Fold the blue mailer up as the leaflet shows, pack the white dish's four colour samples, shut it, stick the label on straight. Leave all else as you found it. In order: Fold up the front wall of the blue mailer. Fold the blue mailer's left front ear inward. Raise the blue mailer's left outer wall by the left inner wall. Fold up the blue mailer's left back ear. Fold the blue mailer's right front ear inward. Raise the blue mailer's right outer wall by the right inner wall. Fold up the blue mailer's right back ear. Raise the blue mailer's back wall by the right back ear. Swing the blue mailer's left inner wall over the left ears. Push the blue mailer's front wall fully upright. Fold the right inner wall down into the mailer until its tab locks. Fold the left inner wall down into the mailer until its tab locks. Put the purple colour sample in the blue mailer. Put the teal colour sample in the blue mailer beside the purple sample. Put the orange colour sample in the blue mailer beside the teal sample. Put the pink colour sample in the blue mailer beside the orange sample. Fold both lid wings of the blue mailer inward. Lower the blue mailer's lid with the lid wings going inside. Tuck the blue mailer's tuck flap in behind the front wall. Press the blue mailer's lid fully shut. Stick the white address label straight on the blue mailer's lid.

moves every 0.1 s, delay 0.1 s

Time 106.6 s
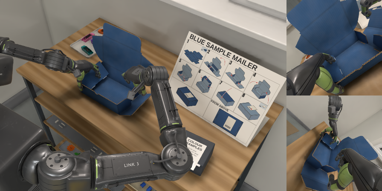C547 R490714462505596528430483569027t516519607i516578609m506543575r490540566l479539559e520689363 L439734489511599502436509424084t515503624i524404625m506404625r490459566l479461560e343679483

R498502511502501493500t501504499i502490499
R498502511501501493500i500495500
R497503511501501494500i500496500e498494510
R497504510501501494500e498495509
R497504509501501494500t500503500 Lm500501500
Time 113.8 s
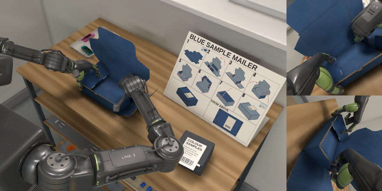C547 R488737476536587535431499573000t518537605i520552607m506545563r490543556l478541551e516696373 L439733489514599504436512424083t515503624i524404625m506405626r490459566l479461560e342680483

L497494505505501492500m499500499
L496494505506500493500m499499499
L495495506505499495500
L494498506502498498500m500499500
L495501506499498501500t499498500
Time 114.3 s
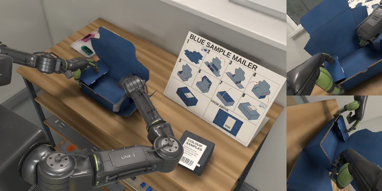C547 R488737475536587535431499573000t518537605i520552607m506545563r490543556l478541551e516696373 L437730493526596512438526426085t515504624i524404625m505404625r490459566l479461560e335683482

hold
Lt499498501
Lm499501501
hold
Rt503515492i503484488 L499502501t499500500i500505500m499506501
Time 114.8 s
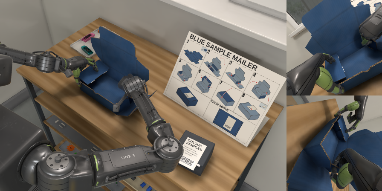C547 R488737475536587535431499573000t518537605i520552607m506545563r490543556l478541551e516696373 L436730494526596512439526425085t515504625i524404625m507403625r490459566l479461560e334682482

L499505502497499503500t500501500
L500507503495498504500i500505500e506493502
L500507502495498504500i500504500m499506501e505494502
Re500498500 L499508501m498506501
Lm498506501
